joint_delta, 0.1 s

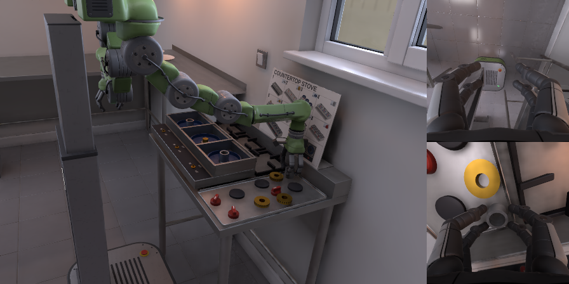R joints 7 45 10 35 145 109 65, 658 -270 37, 0 0 -100, 30 95 0, 36, tips 18 -26 146, 18 26 147, -18 26 147, -18 -26 146. L joints 88 -59 84 87 121 146 -144, 90 453 121, 0 0 -100, 100 6 0, 60, tips 18 38 147, 18 -38 146, -18 -38 146, -18 38 146. Torso joints 751. Base. Camera -189 -1215 728, 41 80 -43, 90 -44 5

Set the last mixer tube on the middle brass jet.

R500500500501500500500483t500510500i500489500m500489500r500510500 L500500500500500500500501t500500500i500499501m500499501r500501501 B500500500
